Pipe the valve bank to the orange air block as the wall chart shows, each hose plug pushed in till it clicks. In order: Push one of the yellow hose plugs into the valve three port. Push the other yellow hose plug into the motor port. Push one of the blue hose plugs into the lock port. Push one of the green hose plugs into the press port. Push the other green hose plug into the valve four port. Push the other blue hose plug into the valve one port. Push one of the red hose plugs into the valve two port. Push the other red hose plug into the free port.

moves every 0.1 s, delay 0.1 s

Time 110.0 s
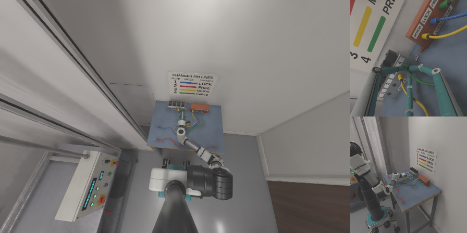C564 R518778398509531595497595469010t500486700i508504699m492509700e575744269

Ri506504500
hold
hold
hold
hold
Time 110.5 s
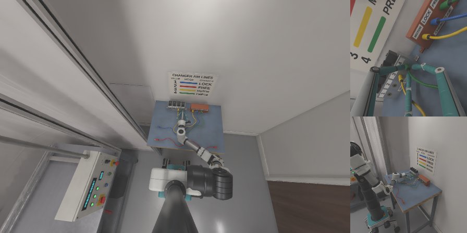C564 R518778399509531595497595469022t500482700i515509699m485508699e575744269

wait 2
R498491497498499500500
R497482495496498500500
R494468491492493500500
R490461486489488500500
R484462483489483500500
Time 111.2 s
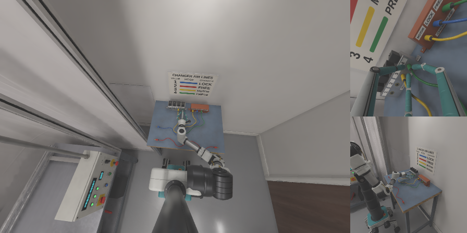C564 R517774397507535593498594465022t500482700i515509699m485509699e577743268

R480470481490480499500
R477479481491479499500
R476484480492478499500
R474489479493478499500
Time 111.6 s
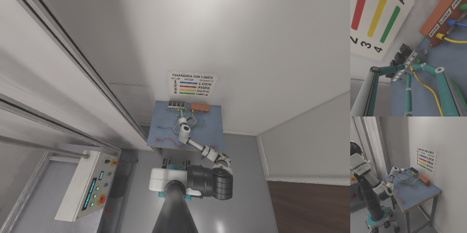C564 R511764392488546588507589455022t500482700i515509699m485509699e588738271

R473492478494477498500
R472495477495477498500
R471496477495477498500
R471498476496477498500
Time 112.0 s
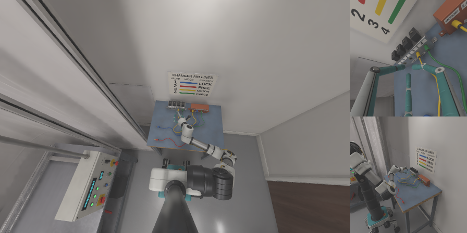C564 R500762384468552579520585452022t500482700i515509699m485509699e597731275

R470499476496477498500
R469501476496477497500
R468502476496477497500
R467503476496477497500e507477524
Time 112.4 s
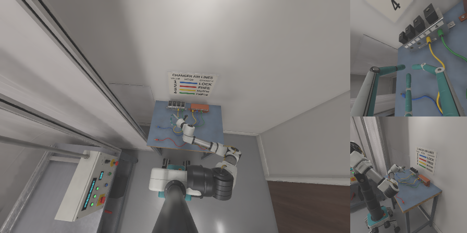C564 R489762375450557566535582455022t500482700i515509699m485509699e602724281

R467504476496477497500
R468506477497477497500
R467509477497477496500
R467516479497477496500
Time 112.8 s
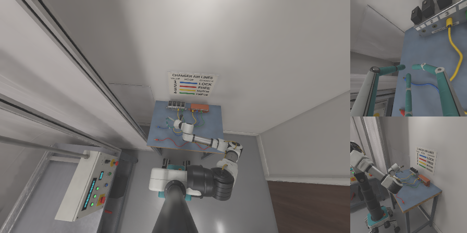C564 R478764367437561549548579463022t500482700i515509699m485509699e603717289

R466523480497478495500e487472539
R470531484498481496500e483472539
R474533488498485497500e481474537
R483530493499491498500e484481527
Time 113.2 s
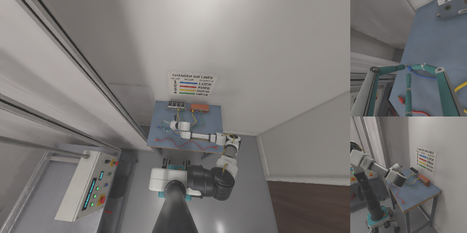C564 R466771359430565530560576475022t500482700i515509699m485509699e599709301

R489521497499495498500
R495512498
R497504499
hold
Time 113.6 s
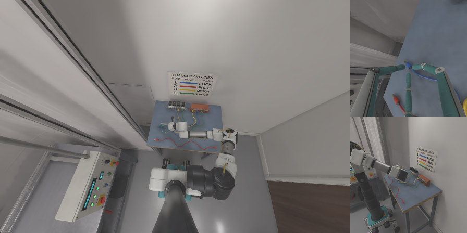C564 R462780357430567524563574479022t500482700i515509699m485509699e594704308

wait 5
R499499500
hold
hold
R497501500500501500500t500501500i499499500m501499500
R494503500t500511496i487492495m513492495
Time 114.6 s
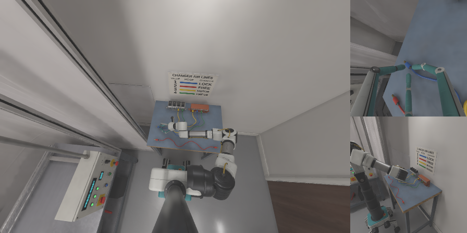C564 R462780357430567523564574479022t500482700i515509699m485509699e594704308

R492507501500502501500t500502500i499499500m502499500
R490509501t500507498i491495497m509495497
R491511501t500517494i479488491m521488491
R492510501t500501500i498499500m502499500
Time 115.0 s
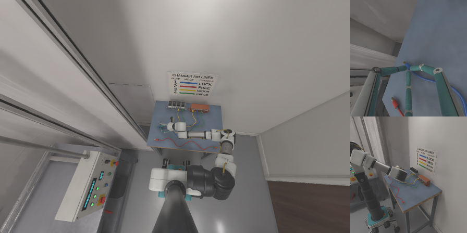C564 R460783357430567525563575478004t500490697i507504697m494503697e592707308

R494508500t500493503i507505503m492505503
R497505500
R498503500i506504502m494505502
Ri502501501m498501501
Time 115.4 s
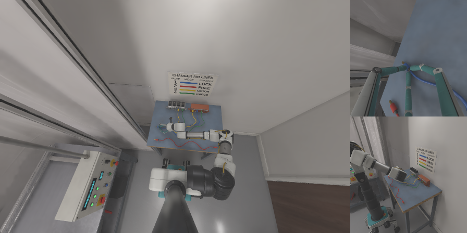C564 R458785358430567525563575478013t500487699i511506699m489506699e590709308

hold
hold
Ri495497500m505497500
hold
Rm504498500
